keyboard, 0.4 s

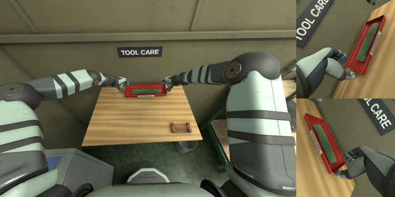R 125 497 519, -6 99 13, -44 -14 89, 45, tips 13 11 104, 17 68 106, 3 68 105, -11 68 102. L -163 495 510, 5 99 14, -39 15 -91, 46, tips 13 -10 105, 18 -68 105, 3 -69 105, -10 -68 102. Base. Camera 626, 0 77 64, 100 0 0

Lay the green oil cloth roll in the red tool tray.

esc
